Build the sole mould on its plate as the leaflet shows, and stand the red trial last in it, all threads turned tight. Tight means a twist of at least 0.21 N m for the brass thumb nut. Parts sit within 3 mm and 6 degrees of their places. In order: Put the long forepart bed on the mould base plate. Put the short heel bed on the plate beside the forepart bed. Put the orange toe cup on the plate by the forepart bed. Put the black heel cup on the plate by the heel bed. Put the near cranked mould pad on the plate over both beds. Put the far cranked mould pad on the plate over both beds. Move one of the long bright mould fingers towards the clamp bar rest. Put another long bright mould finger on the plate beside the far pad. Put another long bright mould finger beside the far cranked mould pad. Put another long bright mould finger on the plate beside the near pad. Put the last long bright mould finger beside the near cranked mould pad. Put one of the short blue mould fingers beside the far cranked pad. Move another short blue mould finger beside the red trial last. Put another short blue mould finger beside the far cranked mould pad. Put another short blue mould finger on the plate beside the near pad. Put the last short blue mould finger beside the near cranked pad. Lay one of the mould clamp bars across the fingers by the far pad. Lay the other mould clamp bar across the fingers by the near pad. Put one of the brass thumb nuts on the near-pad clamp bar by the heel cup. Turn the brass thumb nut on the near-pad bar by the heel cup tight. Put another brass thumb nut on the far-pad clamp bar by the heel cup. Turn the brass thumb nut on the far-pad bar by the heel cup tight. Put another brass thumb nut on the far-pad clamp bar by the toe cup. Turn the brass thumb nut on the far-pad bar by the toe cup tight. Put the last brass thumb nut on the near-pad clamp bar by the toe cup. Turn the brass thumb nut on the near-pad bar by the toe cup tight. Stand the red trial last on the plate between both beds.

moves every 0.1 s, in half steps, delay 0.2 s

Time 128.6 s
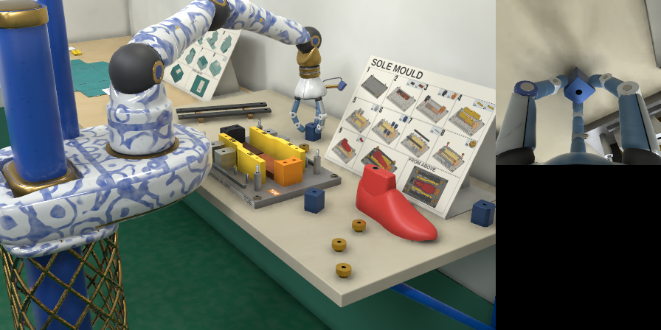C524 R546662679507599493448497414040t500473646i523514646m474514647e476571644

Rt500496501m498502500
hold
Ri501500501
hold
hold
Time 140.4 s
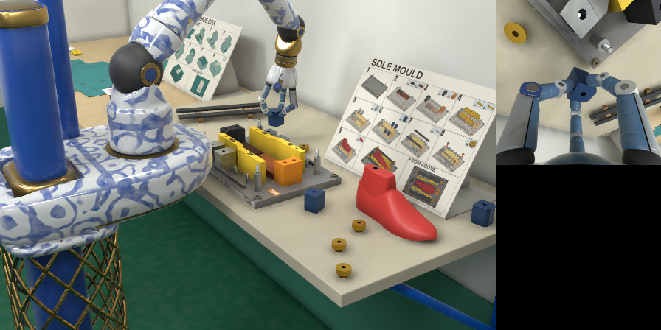C524 R520649675486598514428481567027t500484642i522509645m476508645e490537615

B501479500
B501469500
Rm534490480 B501460499
Rt500510495 B501452499
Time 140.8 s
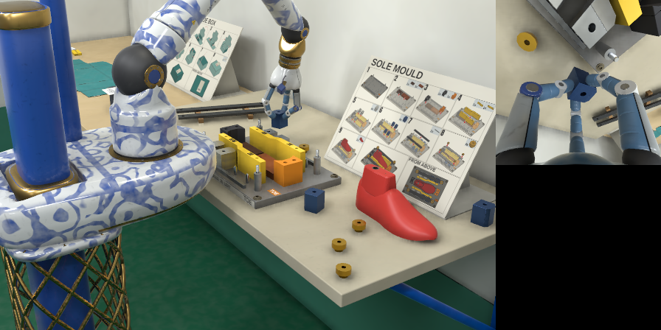C524 R525649668486598513428481567027t500484642i522509645m476508645e495537608

B502447500
B502443500
Rm534491479 B502442499
B501444499
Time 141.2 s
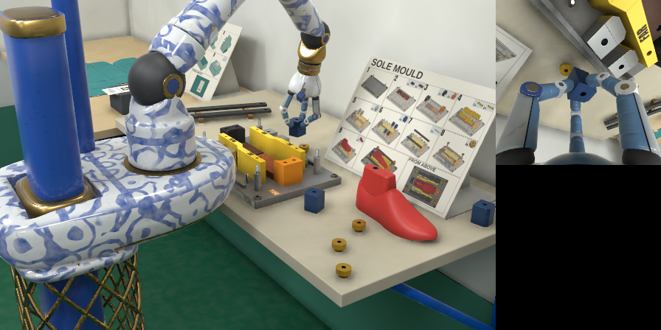C524 R537649648486598514428481567027t500484642i522509645m476508645e507537588

B501446500
Rm534491480 B501452500
B501459499
B501468499
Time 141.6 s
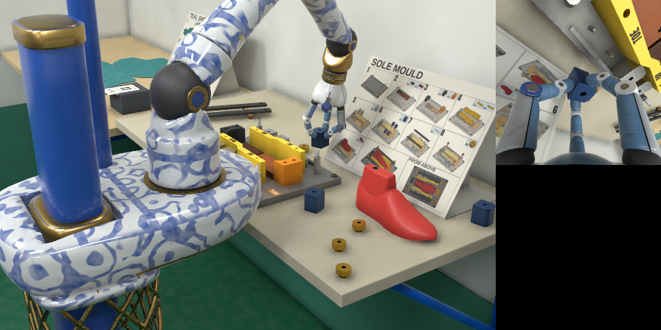C524 R550649628486598514428480567027t500484642i522509645m477508645e520537569

B501478500
Rt500509495 B501488500
Ri469492483
Rm534492480
